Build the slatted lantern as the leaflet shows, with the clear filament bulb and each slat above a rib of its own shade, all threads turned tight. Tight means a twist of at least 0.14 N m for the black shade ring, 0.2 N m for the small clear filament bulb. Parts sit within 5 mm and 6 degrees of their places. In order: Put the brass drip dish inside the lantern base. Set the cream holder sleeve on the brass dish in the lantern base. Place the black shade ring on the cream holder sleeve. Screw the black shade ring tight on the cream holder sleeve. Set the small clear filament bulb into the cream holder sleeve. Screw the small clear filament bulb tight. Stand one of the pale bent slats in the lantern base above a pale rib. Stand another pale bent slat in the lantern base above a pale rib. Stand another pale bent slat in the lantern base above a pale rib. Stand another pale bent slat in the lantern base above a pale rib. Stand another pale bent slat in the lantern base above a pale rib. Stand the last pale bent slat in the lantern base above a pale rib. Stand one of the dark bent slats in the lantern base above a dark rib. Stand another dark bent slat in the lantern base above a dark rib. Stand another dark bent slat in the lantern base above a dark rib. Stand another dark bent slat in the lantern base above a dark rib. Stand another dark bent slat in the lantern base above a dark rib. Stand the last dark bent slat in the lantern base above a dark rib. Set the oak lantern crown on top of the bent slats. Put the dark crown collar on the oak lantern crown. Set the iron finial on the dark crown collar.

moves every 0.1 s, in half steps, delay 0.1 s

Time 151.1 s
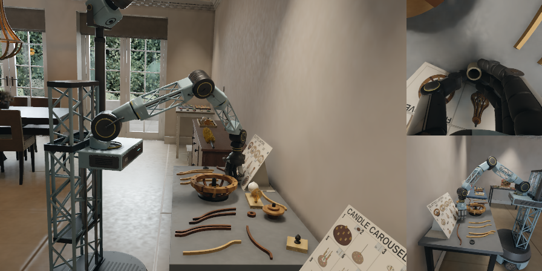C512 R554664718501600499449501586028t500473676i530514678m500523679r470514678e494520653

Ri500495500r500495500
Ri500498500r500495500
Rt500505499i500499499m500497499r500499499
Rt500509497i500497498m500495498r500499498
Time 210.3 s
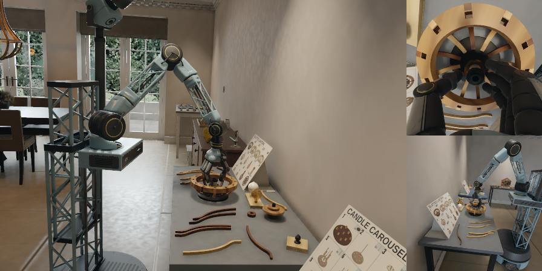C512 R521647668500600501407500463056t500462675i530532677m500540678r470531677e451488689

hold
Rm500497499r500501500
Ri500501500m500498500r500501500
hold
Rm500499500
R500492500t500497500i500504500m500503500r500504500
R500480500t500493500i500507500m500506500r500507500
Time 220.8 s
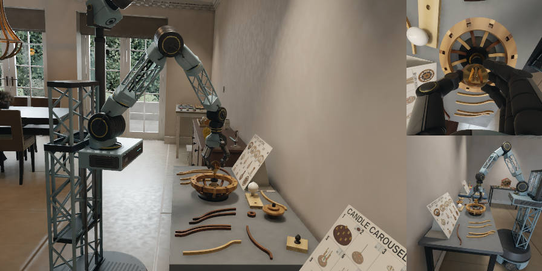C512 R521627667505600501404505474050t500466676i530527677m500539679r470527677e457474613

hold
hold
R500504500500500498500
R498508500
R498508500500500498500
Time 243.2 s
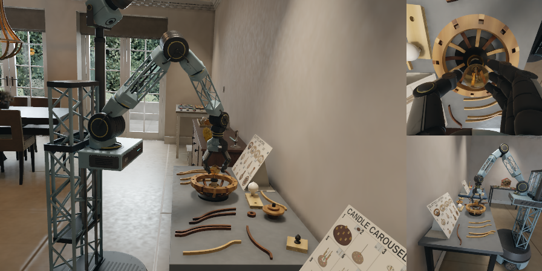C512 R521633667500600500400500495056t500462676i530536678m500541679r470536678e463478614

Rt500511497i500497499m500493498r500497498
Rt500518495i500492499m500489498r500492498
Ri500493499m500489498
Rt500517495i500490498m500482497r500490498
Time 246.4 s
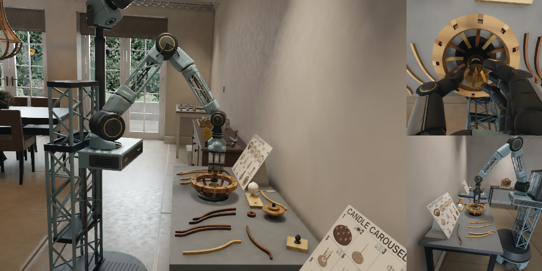C512 R520633669499600501495501400051t500467675i530527677m500541679r470528677e446476674

R504500500500558498500
R502500500500548498500
R502500498500544500500
R502502498500542502500
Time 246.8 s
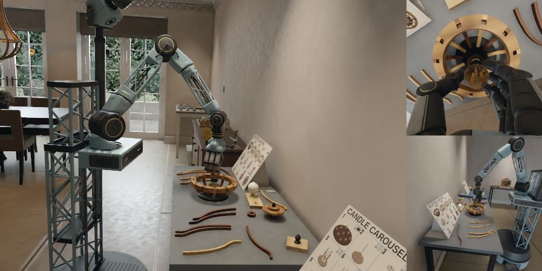C512 R520633669500600502456501410051t500467675i530527677m500541679r470529677e444478680

R502502498500544500500t500510498i500501500
R502502498498544500500
R500502498498544500500t500509498m500485498
R500502498500542500500r500498500
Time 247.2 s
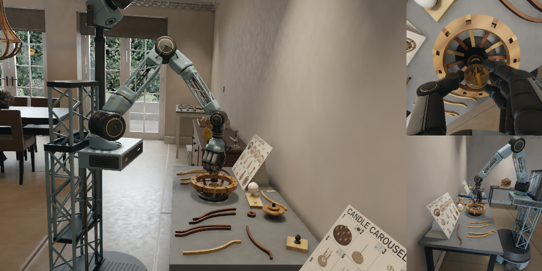C512 R521633669500600501430501428050t500468675i530527677m500541679r470528677e443480684

R500502498500544500500t500508498
R500502498500544500500m500485497r500499500
R500502500500542502500
R500502498500532502500m500486498
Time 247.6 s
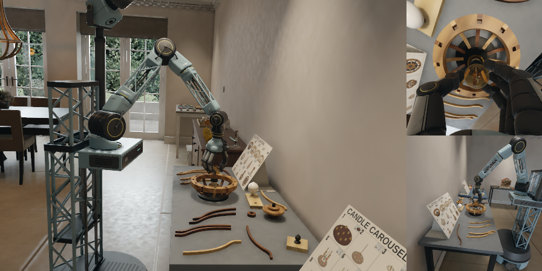C512 R521633668500600502412501452052t500467675i530528677m500542679r470528677e442482688

Rt500510497i500499500m500484497
hold
Rt500512497i500498500m500483497r500496499
R500500500
R500500500500508500500
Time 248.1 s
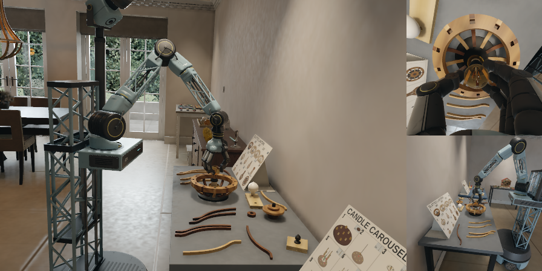C512 R521633668500600502408500462051t500467675i530527677m500542679r470529677e442483690

R500500500500520500500
R500500498500528500500
R500502498500528500500t500510498
R500502498500522500500r500498500
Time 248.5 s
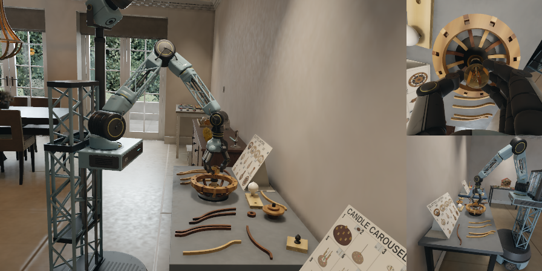C512 R521633668500600502403500475050t500468675i530526677m500541679r470528677e442484691

Rt500509498i500501500m500484497
Rm500485497r500499500
Rt500508498m500487498
Ri500501500m500486497
Rt500504499m500493499
Rt500501500i500499500m500499500r500499500
Rt500499500i500501500m500501500r500501500
hold
R500502500500502500500t500499500m500501500r500502500
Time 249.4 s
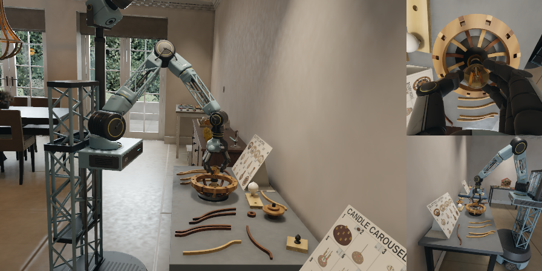C512 R521633668500600502402500481053t500466676i530527677m500542679r470528677e441484693

Rt500499500i500502500m500501500r500502500
R500500500t500494500i500506500m500505500r500506500
Rt500489500i500515500m500507499r500512500
Rt500487500i500516501m500509499r500514501
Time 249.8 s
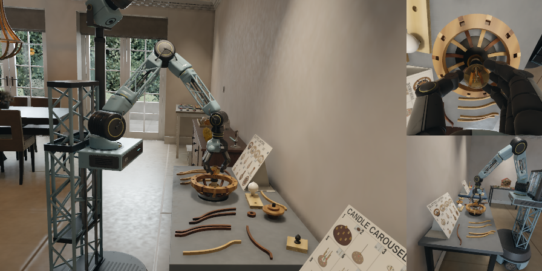C512 R521633668500600502402500482056t500465676i530529677m500544679r470531677e441484693

Ri500513501r500512501
hold
Rm500500499
Rm500498500
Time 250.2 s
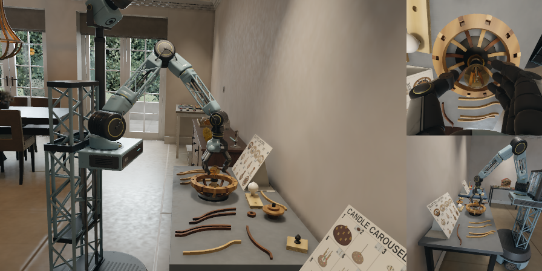C512 R521633668500600502402500482076t500453676i530545678m500552678r470545678e441484693

Rm500497500
hold
Rm500497500
Rm500497500
Rm500497500
hold
R500500500500488500500
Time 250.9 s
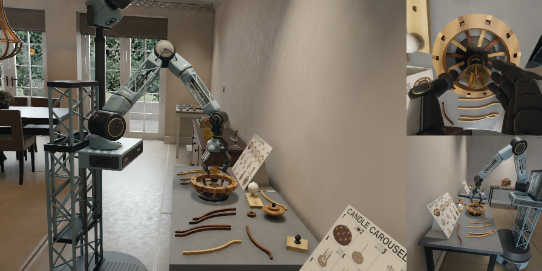C512 R521633668500600502402500482072t500452675i530546678m500548678r470546678e441484693

R500500500500466500500
R500500502500440500500
R498498502500420500500
R498498502500414500500
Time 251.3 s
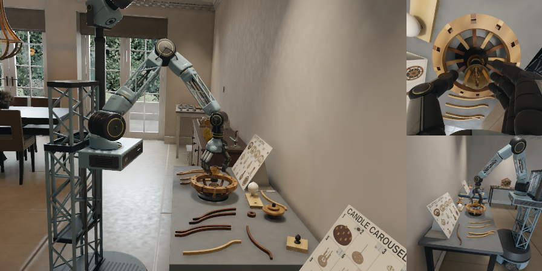C512 R521633668500600502412501453072t500452675i530546678m500547678r470546678e442483689

R498498502500418500500
R498500502500432500500
R498500502500450500500e504492484
R498500500500470500500
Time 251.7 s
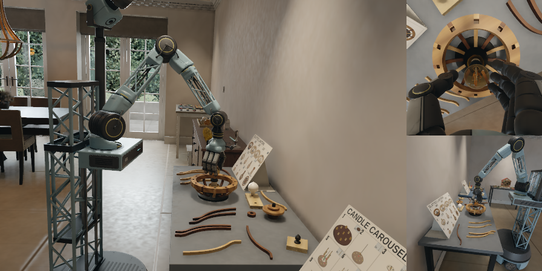C512 R521633669499600501450501414072t500452675i530546678m500547678r470546678e444479681

R500498500500486500500
hold
hold
hold
Rt500503500i500496500m500497500r500496500
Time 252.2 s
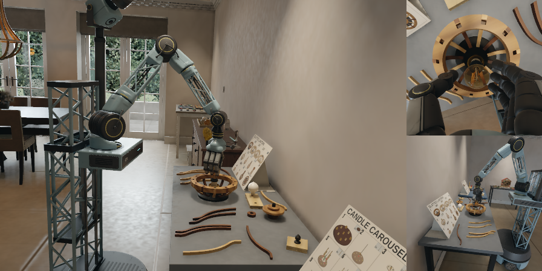C512 R521633669499600501459501409072t500452675i530546678m500547678r470546678e444478680

Rt500507500i500493500m500493500r500493500
Rt500510500i500490500m500490500r500490500
Rt500512500i500489500m500489500r500489500
Rt500501500i500500499m500499500r500500499
Rt500504499i500499499m500497499r500499499
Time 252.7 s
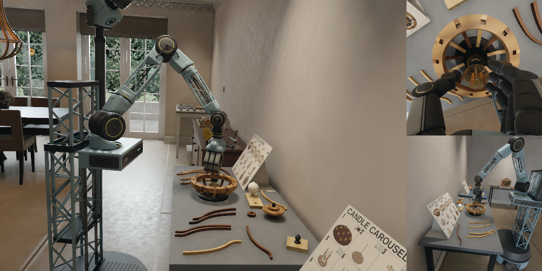C512 R520633669499600501458500409058t500460676i530537678m500541678r470537678e444478680

Rt500510497i500497498m500493498r500497498
Rt500517495i500492498m500489498r500492498
R500500500i500493499r500493499
Rt500516496i500490499m500483498r500490499
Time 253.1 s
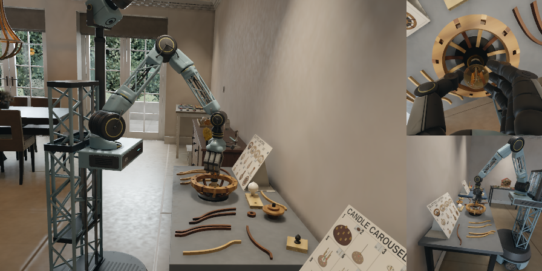C512 R521633669499600501458501409052t500467674i530533676m500541678r470533676e444478680

R500500498500508500500t500516496m500482497
R500500498500524500500t500516496i500494499m500481497r500493499
R500500498500534500500t500517496i500496500m500480497
R500500498500538500500i500498500
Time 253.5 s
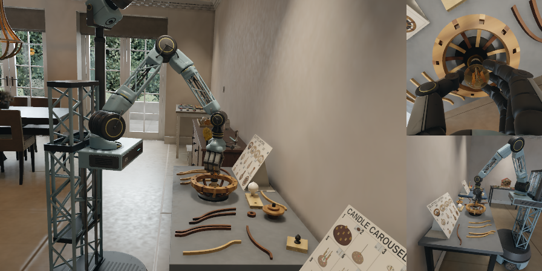C512 R521633669499600501452500412051t500468674i530526676m500542678r470528676e444479681

R498502498500540500500
R496502500500540500500t500516496i500502501
R498504500500540500500t500514496i500499500m500482497r500495499
R500504498500538500500t500512497i500499500m500483497r500498500
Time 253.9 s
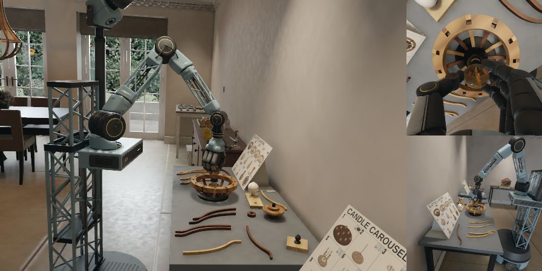C512 R521633669500600501431501427050t500468675i530524676m500541679r470527676e443480684

R500504498500528500500t500511497i500499500m500484497r500499500
R500504498500516500500t500510497i500502500m500485497
Rt500509498i500503501m500486498r500499500
R498504500m500485498r500499500
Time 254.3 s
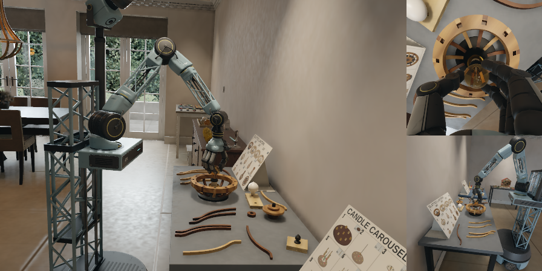C512 R521633668500600501419501441050t500468675i530523676m500541679r470528677e443481687

hold
R500504500500508500500
R500504500500518500500
R500504500500524500500
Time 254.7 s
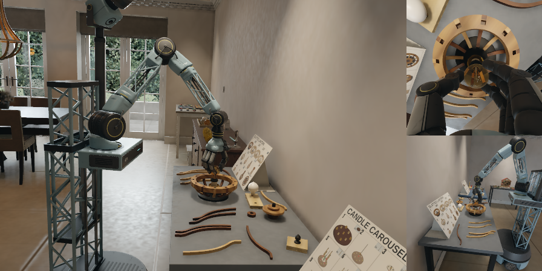C512 R521633668500600501418501442050t500467675i530525677m500541679r470528677e442481687

R500504498500526500500
R498504500500522500500
R498504502
hold
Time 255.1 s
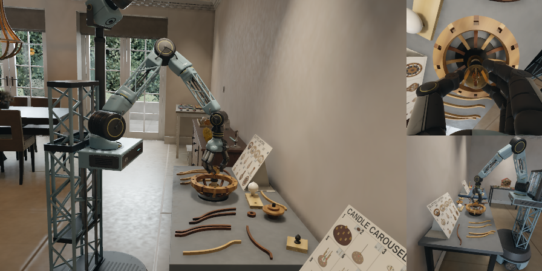C512 R521633668500600501411501455051t500467675i530526677m500541679r470529677e442482689

hold
R498504502500512500500
R498504502500522500500
R498504502500526500500
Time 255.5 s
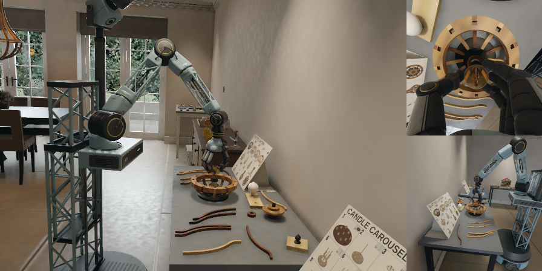C512 R521633668500600501409501459051t500467675i530526677m500541679r470529677e442482690

R500504502500524500500
R500504500502516500500
hold
hold
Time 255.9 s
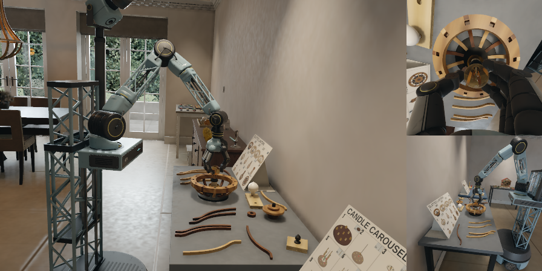C512 R521633668500600501404501472050t500467675i530526677m500541679r470528677e441483692

Rt500508498i500501500m500486497
R500502500500504500500
R500502498500512500500
R500502498500520502500
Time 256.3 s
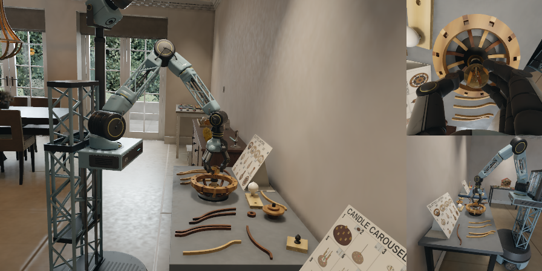C512 R521633668501600502403501474050t500467675i530526677m500541679r470528677e441483691

R500502498500524502500
R500502498500524500500
R500502500
hold
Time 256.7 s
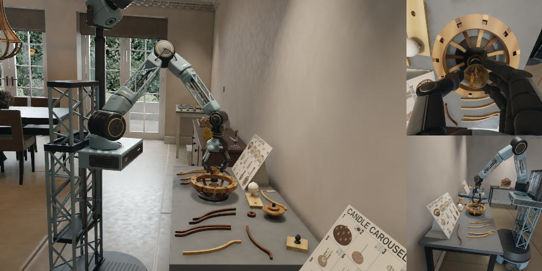C512 R521633668500600502401501489050t500467675i530526677m500541679r470528677e441484693

Rt500510498
R500502500500504500500
hold
hold
Rt500507498m500489498
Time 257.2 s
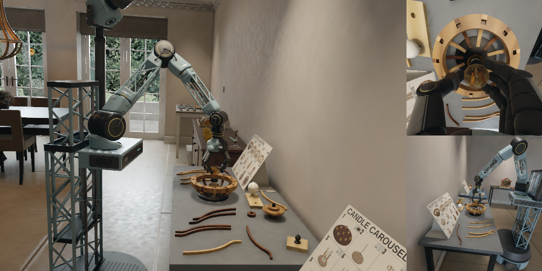C512 R521633668500600502401501490051t500467675i530527677m500541679r470528677e441485694

Rt500502500m500496500r500499500
Rt500499500m500501500r500501500
Ri500501500
Rt500499500i500502500m500501500r500502500
Rt500499500
Rt500497500i500504500m500503500r500504500
Rt500492500i500511500m500506499r500509500
Rt500487500i500517501m500509499r500513501
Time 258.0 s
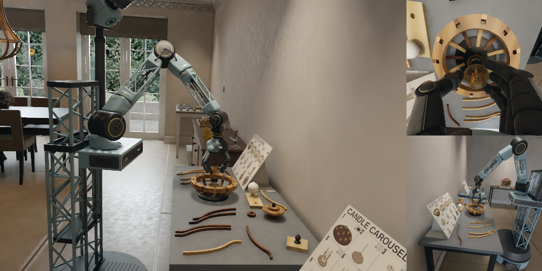C512 R521633668500600502400500491056t500465675i530529677m500544679r470530677e441485694

Rt500488500i500515501m500508499r500513501
Rm500504500
Rm500501500r500505500
Rm500499500
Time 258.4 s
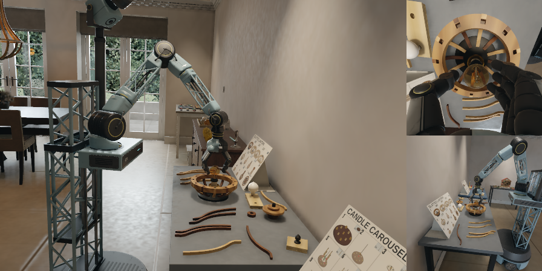C512 R521633668500600502400500491076t500453675i530545678m500552678r470544678e441485694

Rm500498500
Rm500497500
Rm500497500
Rm500496500
R500498500t500502500i500498500m500499500r500498500
R500486500t500505500i500495500m500496500r500495500
R500468500t500509500i500492500m500493500r500491500
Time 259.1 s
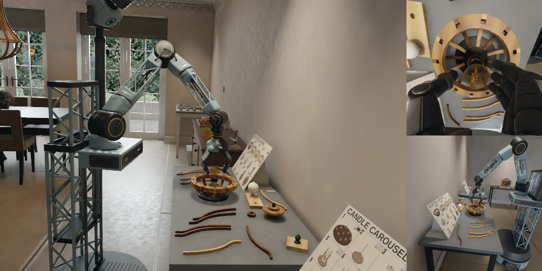C512 R521633668500600502400500491074t500451675i530546678m500548678r470546678e441485694

R500446500t500511500i500489500m500490500r500489500
R504432500500498500500t500512500i500488500m500489500r500489500
R526432495498496500500t500511500i500488500m500488500r500488500
R552444488498492500500t500511500i500489500m500488500r500488500
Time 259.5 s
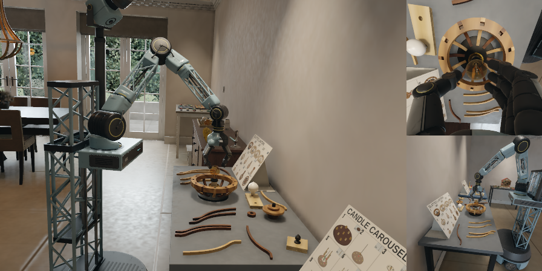C512 R521623668501600502400501490055t500462676i530535678m500539678r470535678e435480692

R588466483500486502500t500511500i500489500m500488500r500488500e548524495
R615484478500482502500t500511500i500490500m500488500r500494500
R629504476500482500500t500504500i500495500m500489500r500495500
R629520474500480498500t500504500i500496500m500495500r500496500
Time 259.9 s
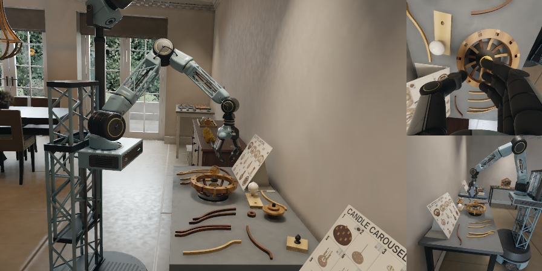C512 R538614665500600501402500481028t500474676i530522678m500525678r470522678e444484690

R625534474502480498500i500499500m500499500r500499500
R625546474502480498500t500508498i500495499m500497499r500496499
R619558476502480498500t500502500i500499500m500498500r500498500
R613566477502480498500t500502499i500498499m500497499r500498499
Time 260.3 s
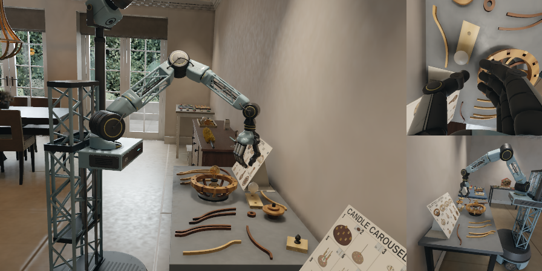C512 R564620660499600501405499467018t500478675i530518678m500520678r470519678e465499686

R607578479502480498500t500507498i500496499m500495499r500495499e589602469
R599588481500480496500t500499500i500501500m500499500r500499500e581604468
R588598485500482496500t500503500i500499500m500499500r500498500e571602466
R572598486502486496500t500497502i500503501m500503501r500503501e561596464
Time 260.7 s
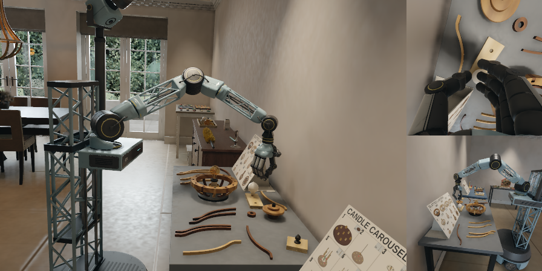C512 R584633656498600501410499455010t500483674i530515677m500516677r470516677e485520679

R548586491502490496500
R526566495
R510538500m500501500
R502522500t500499500
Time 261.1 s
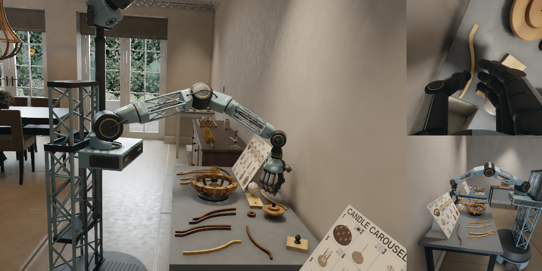C512 R598653653499600501415499447014t500481676i530517678m500518678r470518678e495537673

R500512502
R498506502500498500500
hold
hold
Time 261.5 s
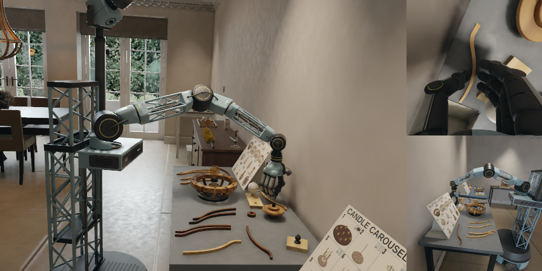C512 R598657653500600501415500447015t500480676i530518678m500518678r470518678e495539672

hold
R500510500
R500522500
R500534500
R502534500
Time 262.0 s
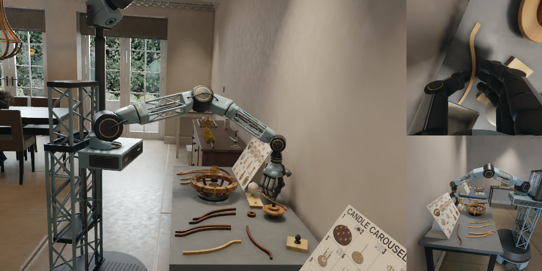C512 R598659653500600501416500446015t500480676i530518678m500518678r470518678e496541672

R500530500
R500522500
hold
R500502498
